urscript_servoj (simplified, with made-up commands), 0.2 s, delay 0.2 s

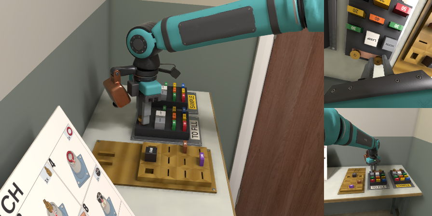R joints 42 1 110 0 69 -54, 499 -391 49, 0 1 -100, -22 98 1, 24. Camera 710 424 521, -27 -84 -46, -96 27 7
servoj([0.7301, 0.0231, 1.9228, 0.0050, 1.1978, -0.9500])
rq_move(199)

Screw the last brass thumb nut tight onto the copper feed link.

servoj([0.7314, 0.0221, 1.9248, 0.0083, 1.1940, 0.1047])
rq_move(209)
